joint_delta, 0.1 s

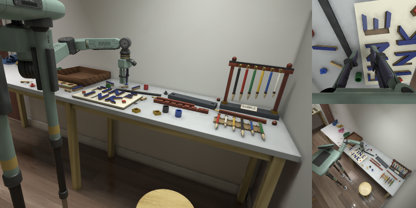R joints -12 101 83 96 78 95 26, 645 -314 903, 0 -1 -100, -93 36 0, 34. Torso joints 616. Base. Camera -609 -654 1243, 93 8 -36, 12 -99 8

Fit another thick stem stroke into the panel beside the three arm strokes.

R462493500467510507602500 B500500500
